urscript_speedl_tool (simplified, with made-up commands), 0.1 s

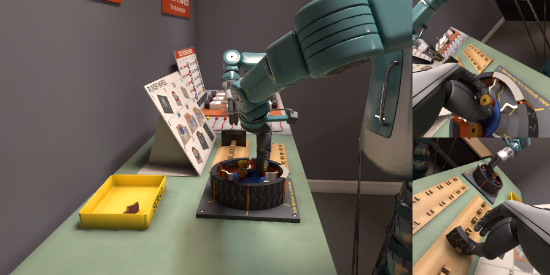R 92 294 1244, 0 100 0, -14 0 -99, 24, tips 15 27 125, 24 66 125, 7 66 125. L 128 309 827, -1 100 -1, -25 -1 -97, 20, tips 15 -28 124, 24 -63 126, 6 -62 126. Base. Camera 387, -1 27 96, 100 2 0

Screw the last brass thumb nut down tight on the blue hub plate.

right: speedl(in_tool([0.000, 0.000, 0.000, 0.00, 0.00, 0.00]), a=5)
right: rq_move(192)
right: set_thumb([0.000, 0.000, 0.000])
right: set_index([0.000, 0.000, 0.000])
right: set_middle([0.000, 0.000, 0.000])
left: speedl(in_tool([-0.002, 0.004, 0.005, -0.05, 0.05, 1.72]), a=5)
left: rq_move(244)
left: set_thumb([0.002, -0.053, -0.009])
left: set_index([0.002, 0.018, 0.003])
left: set_middle([0.000, 0.021, -0.007])
set_base([0.000, 0.000, 0.00])
